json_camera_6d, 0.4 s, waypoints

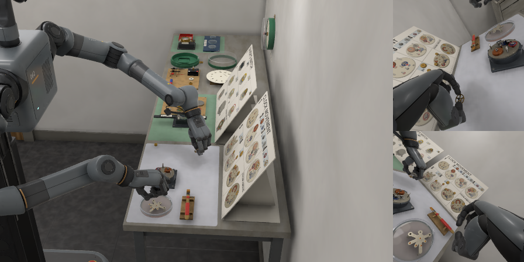R -120 203 1477, 29 76 59, 92 -39 4, 3, tips 17 32 107, 25 60 109, 6 44 74, -13 40 66. L 9 79 1807, 5 84 54, -50 -45 74, 7, tips 17 -29 107, 25 -61 109, 6 -44 68, -13 -41 60. Base. Camera 1092, 1 -84 -55
{"right": {"position": [-0.120, 0.203, 1.477], "rotation": [-0.263, -0.526, 0.809, 0.919, -0.391, 0.044], "gripper": 0.003, "thumb": [0.017, 0.032, 0.107], "index": [0.025, 0.060, 0.109], "middle": [0.006, 0.044, 0.074], "ring": [-0.013, 0.040, 0.066]}, "left": {"position": [0.009, 0.079, 1.807], "rotation": [-0.866, 0.304, -0.398, -0.498, -0.447, 0.743], "gripper": 0.007, "thumb": [0.017, -0.029, 0.107], "index": [0.025, -0.061, 0.109], "middle": [0.006, -0.044, 0.068], "ring": [-0.013, -0.041, 0.060]}, "base": [0.000, 0.000, 0.000]}

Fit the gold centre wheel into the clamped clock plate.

{"right": {"position": [-0.120, 0.203, 1.477], "rotation": [-0.263, -0.526, 0.809, 0.919, -0.391, 0.044], "gripper": 0.004, "thumb": [0.017, 0.032, 0.108], "index": [0.025, 0.060, 0.109], "middle": [0.006, 0.044, 0.074], "ring": [-0.013, 0.040, 0.066]}, "left": {"position": [-0.083, 0.106, 1.708], "rotation": [-0.992, 0.121, 0.028, -0.038, -0.509, 0.860], "gripper": 0.003, "thumb": [0.018, -0.031, 0.106], "index": [0.025, -0.058, 0.108], "middle": [0.006, -0.044, 0.068], "ring": [-0.013, -0.041, 0.060]}, "base": [0.000, 0.000, 0.000]}
